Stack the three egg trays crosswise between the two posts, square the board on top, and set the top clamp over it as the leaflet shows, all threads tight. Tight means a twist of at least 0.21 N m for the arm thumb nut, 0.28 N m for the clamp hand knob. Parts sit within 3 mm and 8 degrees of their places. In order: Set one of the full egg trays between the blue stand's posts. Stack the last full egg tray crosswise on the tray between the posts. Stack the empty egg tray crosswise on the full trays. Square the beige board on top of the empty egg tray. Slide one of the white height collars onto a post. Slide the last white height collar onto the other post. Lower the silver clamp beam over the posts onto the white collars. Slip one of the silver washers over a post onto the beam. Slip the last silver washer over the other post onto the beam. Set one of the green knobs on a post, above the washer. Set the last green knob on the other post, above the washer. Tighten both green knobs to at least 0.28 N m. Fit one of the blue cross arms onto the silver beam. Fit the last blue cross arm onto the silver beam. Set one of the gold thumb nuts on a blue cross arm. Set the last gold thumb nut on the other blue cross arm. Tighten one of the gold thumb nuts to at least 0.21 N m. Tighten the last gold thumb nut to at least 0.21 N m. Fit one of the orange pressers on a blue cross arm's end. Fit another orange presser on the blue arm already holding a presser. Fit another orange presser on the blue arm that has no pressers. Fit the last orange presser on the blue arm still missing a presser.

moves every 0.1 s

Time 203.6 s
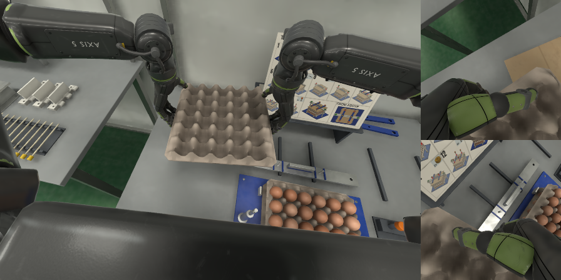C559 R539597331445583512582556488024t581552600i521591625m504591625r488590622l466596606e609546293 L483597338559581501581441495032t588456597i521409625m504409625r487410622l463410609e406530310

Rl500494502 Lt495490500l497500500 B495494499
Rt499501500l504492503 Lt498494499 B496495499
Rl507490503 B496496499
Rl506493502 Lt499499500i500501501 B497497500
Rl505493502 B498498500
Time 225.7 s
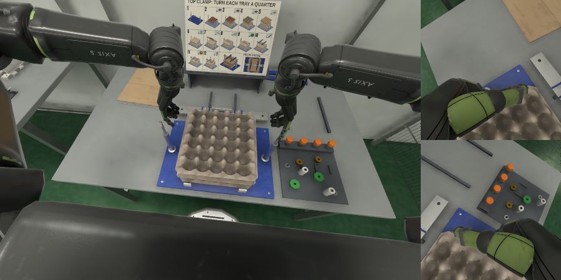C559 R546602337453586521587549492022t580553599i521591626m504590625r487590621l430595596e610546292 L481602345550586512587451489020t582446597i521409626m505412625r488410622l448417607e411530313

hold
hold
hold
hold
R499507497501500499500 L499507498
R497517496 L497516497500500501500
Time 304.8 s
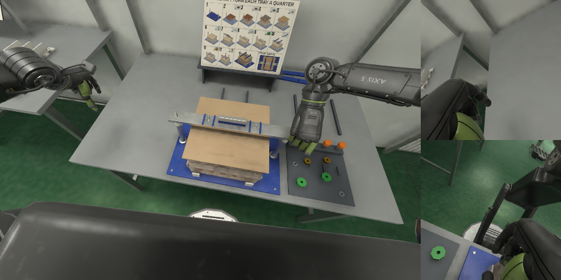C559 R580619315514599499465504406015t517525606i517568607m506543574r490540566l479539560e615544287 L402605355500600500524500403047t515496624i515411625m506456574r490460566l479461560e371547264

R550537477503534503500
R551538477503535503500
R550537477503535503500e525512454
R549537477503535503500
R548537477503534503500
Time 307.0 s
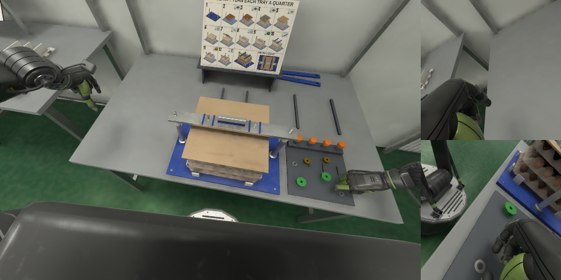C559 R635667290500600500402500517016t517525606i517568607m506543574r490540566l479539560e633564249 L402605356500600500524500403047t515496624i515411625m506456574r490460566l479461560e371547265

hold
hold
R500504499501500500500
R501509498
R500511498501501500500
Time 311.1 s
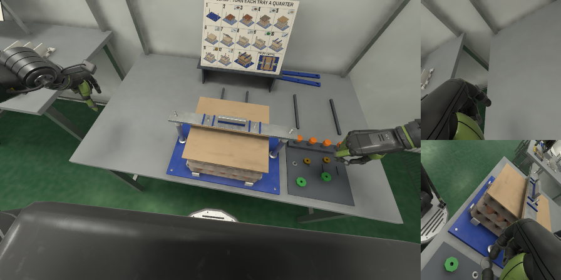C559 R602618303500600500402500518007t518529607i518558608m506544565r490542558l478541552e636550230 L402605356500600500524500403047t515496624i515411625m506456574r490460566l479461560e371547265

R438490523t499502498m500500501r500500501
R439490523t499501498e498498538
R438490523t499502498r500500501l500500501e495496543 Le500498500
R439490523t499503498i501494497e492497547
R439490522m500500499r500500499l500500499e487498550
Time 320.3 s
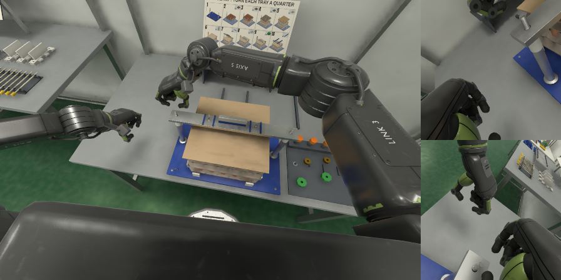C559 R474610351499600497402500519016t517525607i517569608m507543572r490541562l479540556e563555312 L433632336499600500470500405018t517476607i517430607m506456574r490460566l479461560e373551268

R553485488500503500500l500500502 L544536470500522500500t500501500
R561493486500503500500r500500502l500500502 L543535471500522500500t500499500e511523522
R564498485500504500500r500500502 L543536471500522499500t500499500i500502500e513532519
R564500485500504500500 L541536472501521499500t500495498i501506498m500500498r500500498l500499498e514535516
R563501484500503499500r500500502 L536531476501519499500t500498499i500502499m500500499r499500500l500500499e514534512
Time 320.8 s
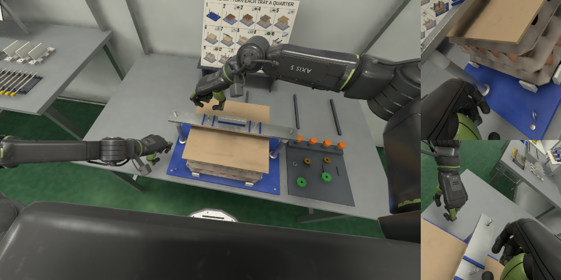C559 R504606344499600498403499526016t517525606i517569608m507544574r490541565l478540559e593551303 L456652321500600500434500425015t517476606i517433607m506456574r490460566l479461560e378564280

R564501485500503499500r500499501l501499501 L529527480500515500500t501499500i500498500m500500501e513532507
R565500485500503499500 L518522487500509500500t500501501r500500501l500500501e509526501
R565500485499503500500 L507517494m500500501e505519496
R563501485499503500500 L501508499
R564501485500503499500 L500502500
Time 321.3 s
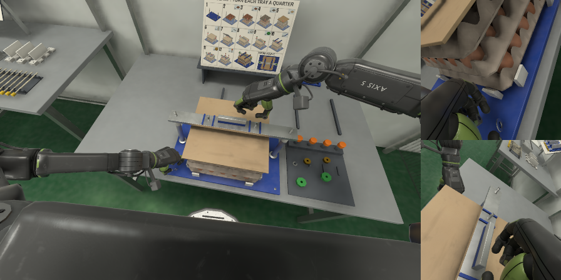C559 R539606336499600498405499532016t517525606i517569608m507544574r490540566l479539560e619552283 L464664315500600500423500436015t517475606i517432607m506457575r490460566l478461560e382576280

R564501485500503499500
R564501486500503500500
R563501486500503500500
R562504485500503499500 L500499499
R560511486500504499500
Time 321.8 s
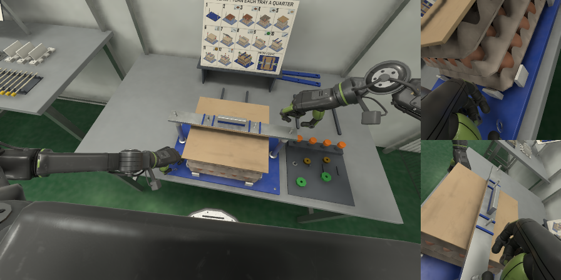C559 R573607329499600500407500538016t517525606i517569608m507544574r490540566l479539560e632552257 L464664315500600500423500436015t517475606i517432607m506457574r490460566l478461560e382576281

R557520487499504500500
R549534489499504500500
R537546491500504500500
R522556494501504499500e500508498
R511561497501504499500
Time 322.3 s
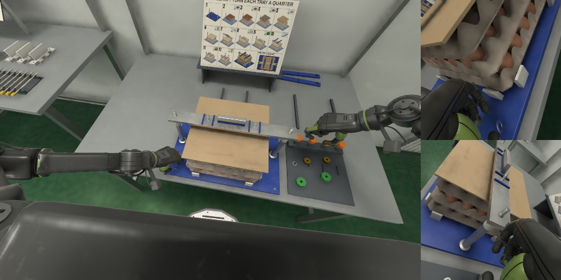C559 R596629323499600499411500545016t517525606i517569608m507544574r490540566l479539560e634555248 L464663316500600500423500436015t517475606i517432607m506457574r490460566l478461560e382576281

R502561499501504500500
R499562498500504500500
R499555499501503499500
R499547499501502499500
R498533499
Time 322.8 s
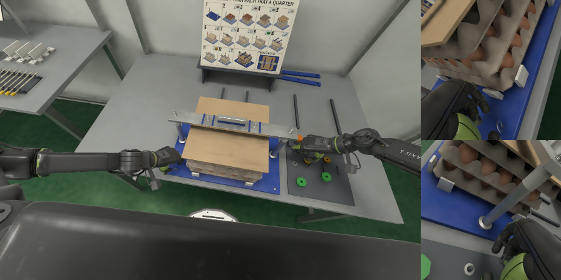C559 R598660323500600500414500550016t517525606i517569608m507544574r490540566l479539560e630567255 L464663315500600500423500436015t517475606i517432607m506457574r490460566l478461560e382576281

R498521499
R499510500
hold
hold
hold
hold
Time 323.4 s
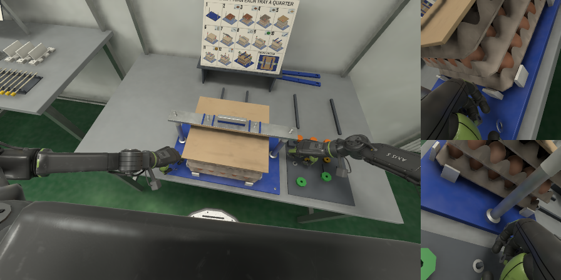C559 R597666323500600500414500550016t517525606i517569608m507544574r490540566l479539560e629571257 L464663315500600500423500436015t517475606i517432607m506457574r490460566l478461560e382576281

hold
R498498500 L499499499
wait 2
R499499499
hold
L499500498500501500500
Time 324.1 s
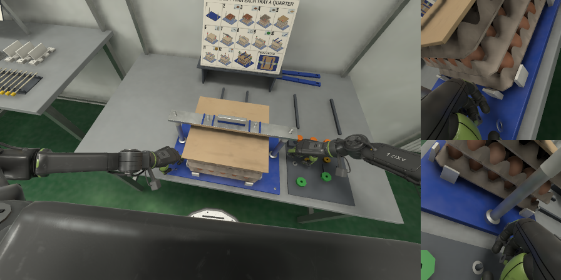C559 R597666323500600500414500550016t517525606i517569608m507544574r490540566l479539560e629570257 L463663315500600500423500436015t517475606i517432607m506457574r490460566l478461560e382576281

L497501494501505500500
L494503489501510500500e496497493
L493505486501512500500
L493508486501511500500
L496510492500507500500
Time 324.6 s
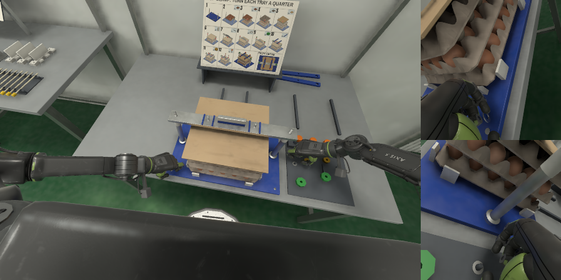C559 R597666323500600500414500550016t517525606i517569608m507544574r490540566l479539560e629571257 L461667310499600502413500450015t517475606i517432607m506457574r490460566l478461560e381575279

L498511498
L499507502
L498502503
L498499504
L498499504
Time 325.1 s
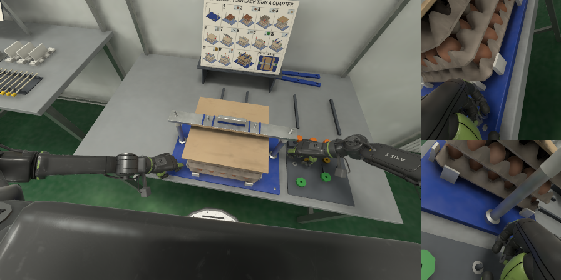C559 R597666323500600500414500550016t517525606i517569608m507544574r490540566l479539560e629571257 L460670311500600501413500451015t517475606i517432607m506457574r490460566l478461560e382576280

L498499504
L499498504500499500500
L502495507500497500500
L506491511500495500500
L507490511500495500500
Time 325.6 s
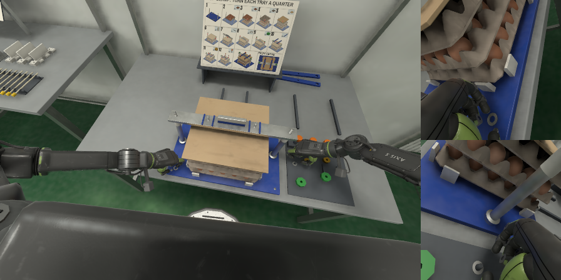C559 R597666323500600500414500550016t517525606i517569608m507544574r490540566l479539560e629571257 L461667316500600501416500446015t517475606i517432607m506457574r490460566l478461560e382576281

L506491510500495500500
L504494506
hold
L499499499501500500500
hold
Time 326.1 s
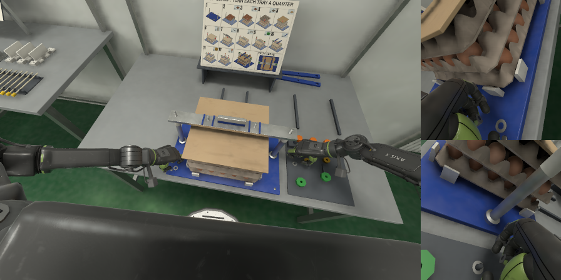C559 R597666323500600500414500550016t517525606i517569608m507544574r490540566l479539560e629571257 L463666318499600501418500443015t517475606i517432607m506457574r490460566l478461560e383576282

hold
L500501499500495500500
L500503499500491500500
L500504499500489500500e501517487
L500504500500487500500e501526476
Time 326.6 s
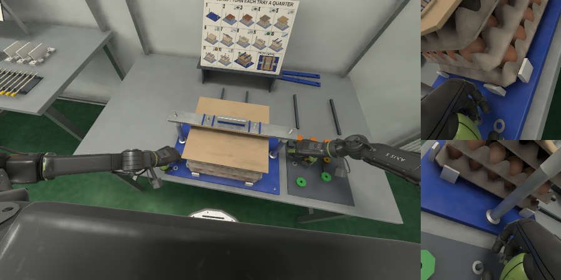C559 R597666323500600500414500550016t517525606i517569608m507544574r490540566l479539560e629571257 L463667318499600501426500433015t517475606i517432607m506457574r490460566l478461560e383580279

L500506499501489500500e502529472
L499509499501493500500e504525476
L498511500e506519483
L498510500500499500500e505513489
L499507499
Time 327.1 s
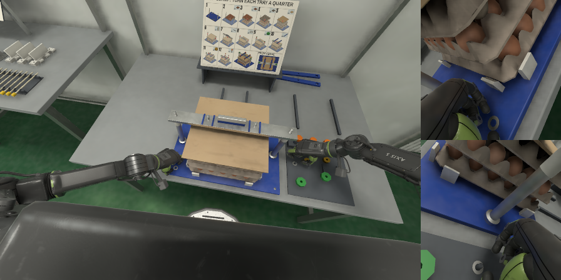C559 R597666323500600500414500550016t517525606i517569608m507544574r490540566l479539560e629571258 L463671318499600501433500426015t517474605i517432607m506457574r490460566l478461560e385591268

hold
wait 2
L500503499t501497502i500504501
L500501499499501499500
Li500504501
L500501499t501497501i501505500
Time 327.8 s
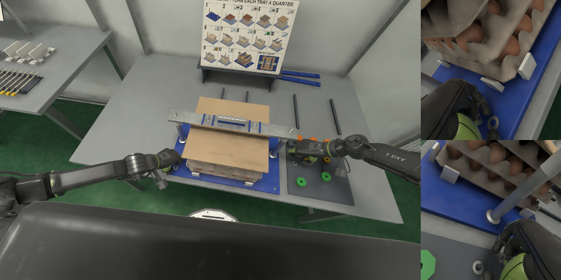C559 R597666323500600500414500550016t517525606i517569608m507544574r490540566l479539560e629571258 L463671318500600500432500427011t517472606i517435608m506457574r490460566l478461560e385591268

Li501505500
Lt500502501i500505500
Lt500503500i500505500
Li500505500
Li501505500
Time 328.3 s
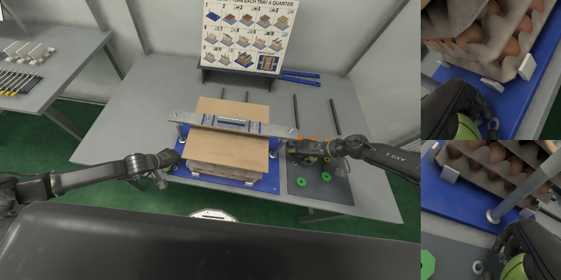C559 R597666323500600500414500550016t517525606i517569608m507544574r490540566l479539560e629571257 L463671318500600500432500427008t517472605i518442608m506457574r490460566l478461560e385591268

L499500498i500505500
Li500505500
Lt500499500i500501499
Lt501496500i501503498m500500498r500500498l501500498
Lt501495499i501503497m500500497r500500497
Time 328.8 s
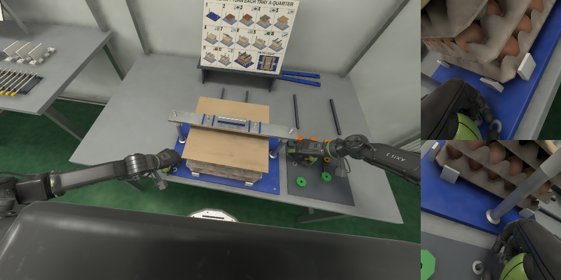C559 R597666323500600500414500550016t517525606i517569608m507544574r490540566l479539560e629571257 L463671318500600500432500427005t517472605i519447607m506457574r490460566l478461559e385591268

L499497500m500500497l501500497
L499494500t500497500i500504499m500500497r500500497
L500491499t500497500m500500497r500500497l501500498
L500491499i500502500m500500497r500500497l501500498
L500491500t500496501i500498502m500500505r500500504l500500503
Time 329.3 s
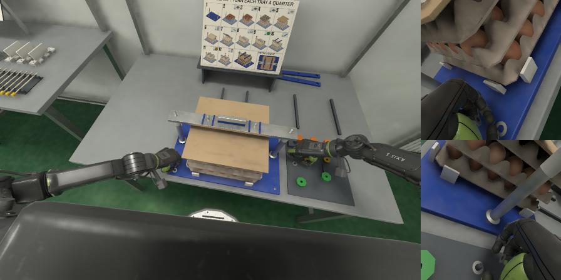C559 R597666323500600500414500550016t517525606i517569608m507544574r490540566l479539560e629571257 L463668318500600500432500427000t518466605i520451606m506457569r490460561l479461555e384590268

L500492500t500496501
L500495499t500496501
L499498499t500496500
Lt500495500l500500501
Lt500507500i499488500
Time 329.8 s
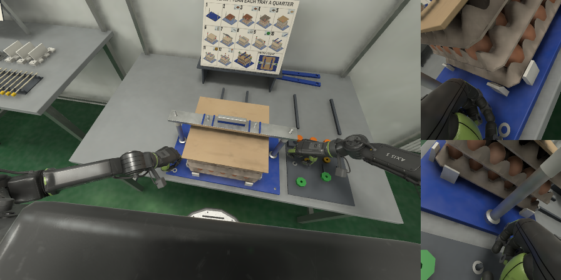C559 R597666323500600500414500550016t517525606i517569608m507544574r490540566l479539560e629571257 L463666318500600500432500427000t517461607i520448608m506457575r490460566l479461559e383589268

L499500497501500500500t500512499i498483500
L499500495t500513500i498485500
L499500494501501499500i498492500
L498501494501501499500
L498501494
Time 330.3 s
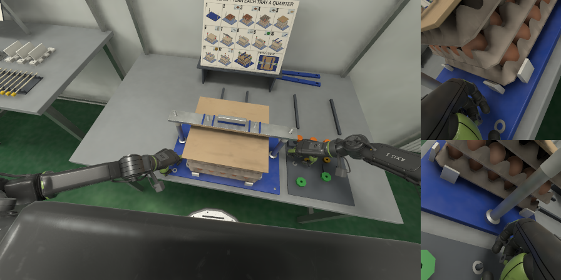C559 R597666323500600500414500550016t517525606i517569608m507544574r490540566l479539560e629571257 L462667315501600502431502427015t518474606i517431608m506457575r490460566l479461560e382588266

L498500496501500499500e499502493
hold
hold
hold
L501504500
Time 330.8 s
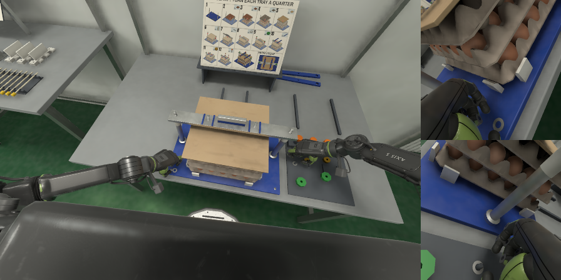C559 R597666323500600500414500550016t517525606i517569608m507544574r490540566l479539560e629571257 L462667315501600502431503427015t518474606i517431608m506457575r490460566l479461560e382589265

L501510500501500501500e505510495
L500512499e506512492
L499510499e504509493
L499506500e502505497
Le501503499
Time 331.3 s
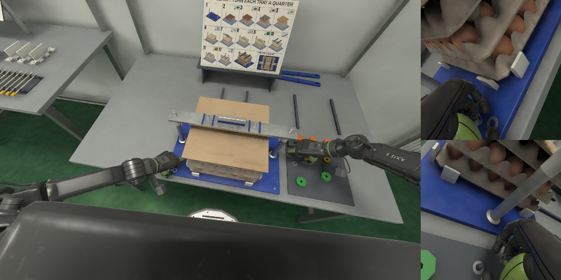C559 R597666324500600500414500550016t517525606i517569608m507544574r490540566l479539560e629571258 L462671316501600503431503427015t518474606i517431607m506457575r490460566l479461560e384593263

L499504499t499501501
hold
Lt500496501i501505500
L499502499499501499500
L499501499
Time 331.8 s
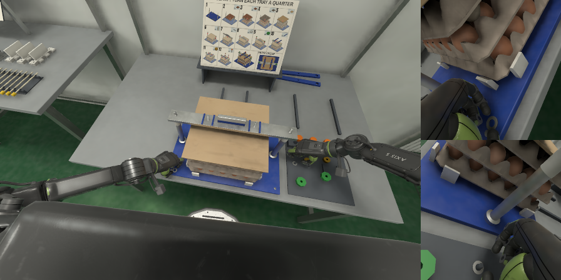C559 R597666323500600500414500550016t517525606i517569608m507544574r490540566l479539560e629571258 L462671315501600502431503428010t517471606i518435607m506457575r490460566l479461560e384593263

L499500500i500504501
Li500504501
Lt500498500i500505500
L499500499t500497500i500505500
Lt500496500i500505500
Lt500499499i500502499m500500499
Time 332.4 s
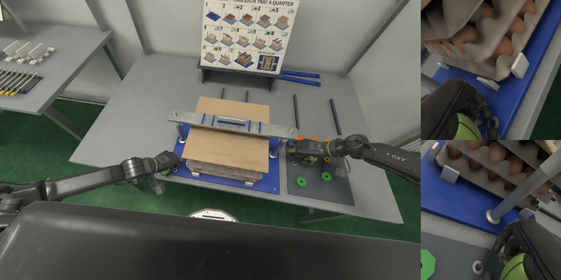C559 R597666323500600500414500550016t517525606i517569608m507544574r490540566l479539560e629571257 L462671315502600502431503428006t517469607i518440609m506457575r490460566l479461560e384592263

Lt501497498i501504497m500500497r500500498l500500498
Lt501496498r500500497l501500497
Lt500495498i501506497m500500497
Lm500500497r500500497l501499497
Lm500500497r500500497
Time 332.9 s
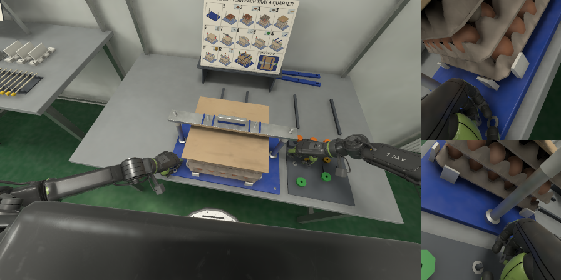C559 R597666323500600500414500550016t517525606i517569608m507544574r490540566l479539560e629571257 L462671315502600502431503428005t518468606i518439608m507457570r490460562l479460556e384592263

L499497499t500496498m500500497l500500498
L499494499m500500497r500500497l500500498
L500492500
L500490500m500500497r500499497l500499498
L500490499
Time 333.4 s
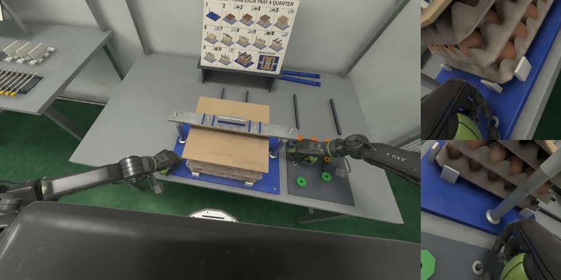C559 R597666323500600500414500550016t517525606i517569608m507544574r490540566l479539560e629571257 L462668315502600502431503428005t518468607i518440608m507457566r491460558l479459553e383591263

L500492499
Lm500499498r499499498l500499498
hold
L499499499
Lm500499499r500498499
L499498499
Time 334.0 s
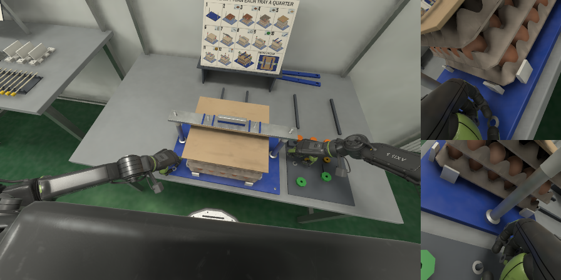C559 R597666323500600500414500550016t517525606i517569608m507544574r490540566l479539560e629571257 L462666315502600502431503428006t518468607i518440608m507455563r490458556l478458551e382590263

L499491499
L500482500
L500469503
L500457507499499500500
L500448515
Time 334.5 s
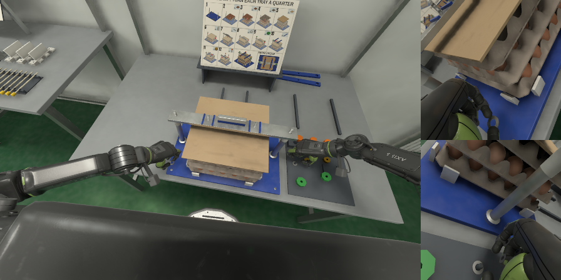C559 R597666323500600500414500550016t517525606i517569608m507544574r490540566l479539560e629571257 L462651318502600502432502427006t518468607i518440608m507455563r490457556l478458551e379584265

L501444523
L502443528500499501500
L502442531
L502442532
L502444532499499500500
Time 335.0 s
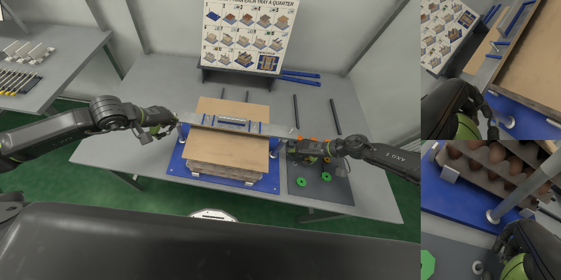C559 R597666323500600500414500550016t517525606i517569608m507544574r490540566l479539560e629571257 L463620334501600502433502426006t518468607i518440608m507455563r490457556l478458551e380575276

L502444534
L502446535
L502456537500499500500
L502472537500498501500
L501503524
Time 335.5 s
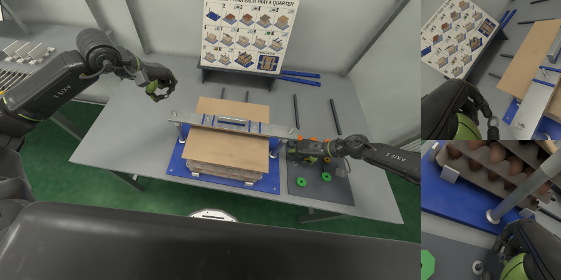C559 R597666323500600500414500550016t517525606i517569608m507544574r490540566l479539560e629571257 L465598353500600501434501425006t518468607i518440608m507455563r490457556l478458551e388572292

L500531508500499500500
L499534500500499500500
L499523498
L499511498
hold
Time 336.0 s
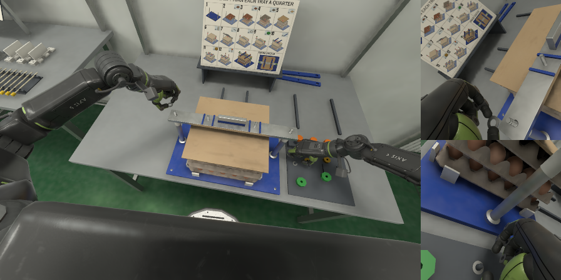C559 R597666323500600500414500550016t517525606i517569608m507544574r490540566l479539560e629570257 L465611354500600500435500424006t518469607i518440608m507455563r490457556l478458551e389576291

hold
hold
L503503496499500499500
L506506493
L507507491498500499500
L506506492498500498500
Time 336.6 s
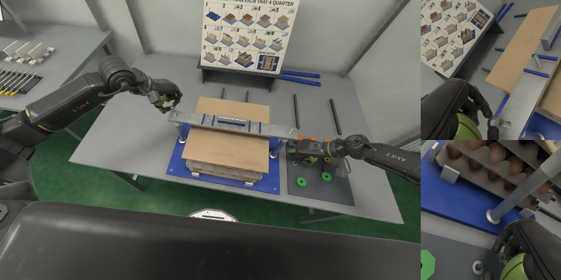C559 R597666323500600500414500550016t517525606i517569608m507544574r490540566l479539560e629570257 L467613352501600498435499424006t518469607i518440608m507455563r490457556l478458551e389577290

L504504495
hold
hold
hold
L499500500498500502500
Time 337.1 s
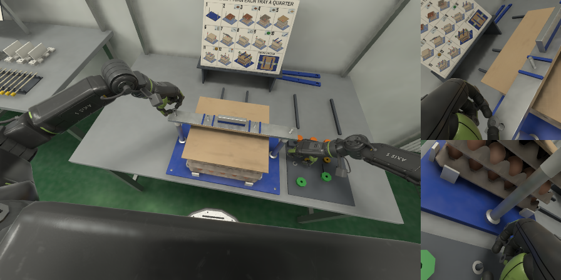C559 R597666323500600500414500550016t517525606i517569608m507544574r490540566l479539560e629570257 L468615351502600497435499424006t518469607i518440608m507455563r490457556l478458551e390578290

L499501500496500504500
L499501501497500503500
L499500501
L499501500t499495497i501506498
L499502500
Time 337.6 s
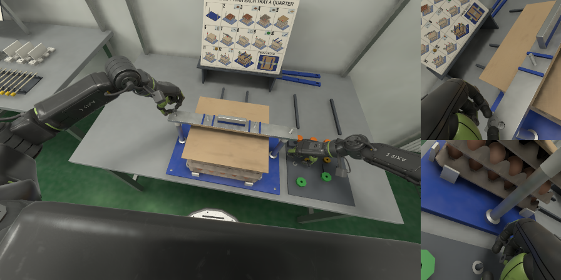C559 R597666323500600500414500550016t517525606i517569608m507544574r490540566l479539560e629570257 L468616351498600493435494424006t518468607i518440609m507455563r490457556l478458551e391578292

L499504500
L500505499
hold
hold
hold
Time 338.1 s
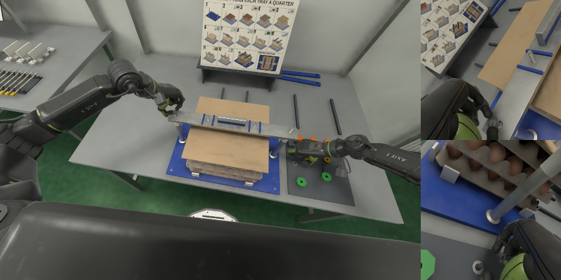C559 R597666323500600500414500550016t517525606i517569608m507544574r490540566l479539560e629570257 L468618351498600493435494424006t517468607i518440609m507455563r490457556l478458551e392579292

L499503498502500500500
L499506498504500499500
L500508498504500499500
L500508498504500499500
hold
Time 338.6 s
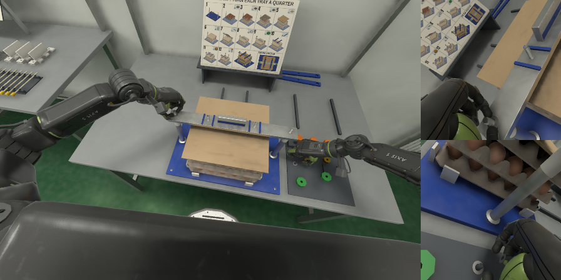C559 R597666323500600500414500550016t517525606i517569608m507544574r490540566l479539560e629570257 L468621351499600499435499424006t517468607i518439609m507455563r490457556l478458551e390580290

L499501498
Lt500497498i501506497
Lt500498499i501504498m500501501r500501501l500500501
R500499499 L500499499t500499499i501503498m500501502r500501502
R500503497500502500500 Li500501500m500500501r500500501
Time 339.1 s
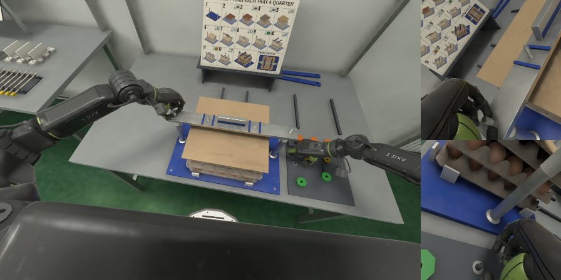C559 R597666323500600500414500551016t517525606i517569608m507544574r490540566l479539560e629570257 L468622351500600499435499424005t517468607i518439609m507456564r490458557l478458552e390581289

R501508495500504500500 L500498499t500501500i500499500m500499499r500499499l500500499
R501511495 Lt500504500i499497500
R500511497501501500500 L500497499501500500500t499506500i499494499
R499510499 L499492500t499514501i498484499m500501505r500500503l501502503
R499508499 L498484500t498511500m500502507r500501504l501501503
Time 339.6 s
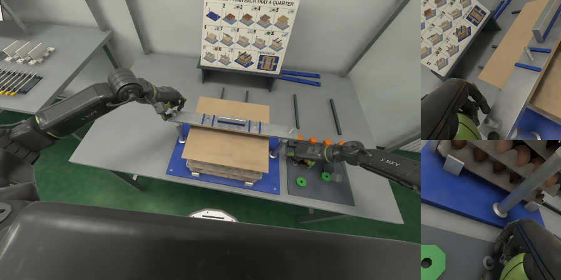C559 R597672322500600501416500554016t517525606i517569608m507544574r490540566l479539560e628574257 L468619351500600500435500424021t516478607i517428608m507455565r490457557l478459552e390580290

R499504500 L499473499t500508500i499491499m500502507r500502507l501502506
L497466499500499500500m500500506l500500504
L485468500500494500500m500500505r499500503l500501502
L470475501500488500500r500500502l500500502
L453486503499481500500r500500502
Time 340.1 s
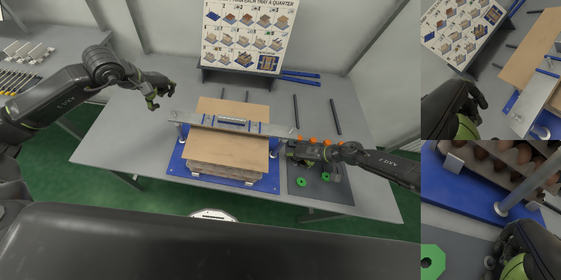C559 R597673322500600501416500554016t517525606i517568607m507544574r490540566l479539560e627574257 L459604352500600500445500417028t516483607i516423608m507457574r490459564l478461557e386573289

Ri500501501 L440495504500475500500
L434499504500472500500l500500502
L435500503500472500500r500501501
L435500504500473500500l501500501
Rt500501500 L436499504500473500500r500501501
